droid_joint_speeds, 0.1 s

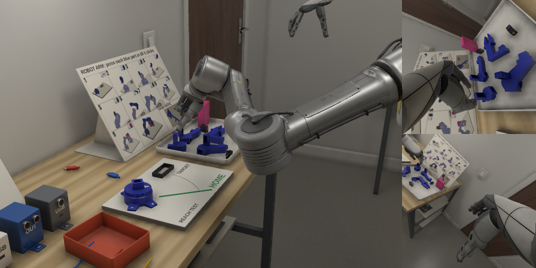R joints 62 106 -47 115 -77 59 -165, 499 -362 301, 0 0 -100, 96 29 1, 104, tips 9 -10 133, 25 112 135, 6 113 135, -11 113 131. L joints 46 52 -46 111 44 -60 -8, 711 204 89, 44 24 -86, -47 88 0, 18, tips 15 -26 134, 17 -75 136, 7 -47 81, -11 -44 71. Torso joints 705. Camera 52 1268 545, 45 -81 -36, -87 -48 0

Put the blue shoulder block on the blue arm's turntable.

[0.00, 0.01, 0.00, 0.01, 0.01, -0.01, 0.00, 0.00, 0.000, 0.000, 0.000, 0.000, 0.000, 0.000, 0.000, 0.000, 0.000, 0.000, 0.000, 0.000, -0.11, -0.12, -0.08, -0.28, -0.10, 0.25, -0.16, 0.82, 0.000, 0.000, 0.000, 0.000, 0.000, 0.000, 0.000, 0.000, 0.000, 0.000, 0.000, 0.000, 0.000]
